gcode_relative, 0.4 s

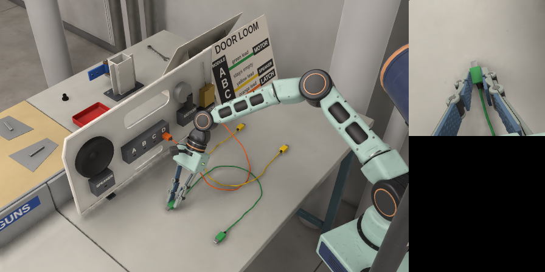R 484 430 25, -24 52 -82, 92 40 -1, 19. Base. Camera -403 759 1113, 68 -33 -65, -44 -90 0

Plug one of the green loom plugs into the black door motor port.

G91 G1 X0.2 Y0.1 Z44.5 A0.0 B0.0 C0.0 S0.0
